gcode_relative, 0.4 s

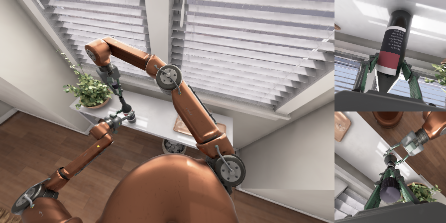R 681 20 339, 0 0 -100, -24 97 0, 11. L 681 22 142, 58 -69 -42, 77 64 0, 73. Camera 102 -32 863, 50 -25 -83, -45 -89 0

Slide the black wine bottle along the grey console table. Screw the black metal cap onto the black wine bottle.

T1 G91 G1 X-8.2 Y-24.2 Z0.3 A0.0 B0.0 C0.0 S0.3
T2 G91 G1 X0.0 Y0.0 Z0.0 A0.0 B0.0 C0.0 S63.6
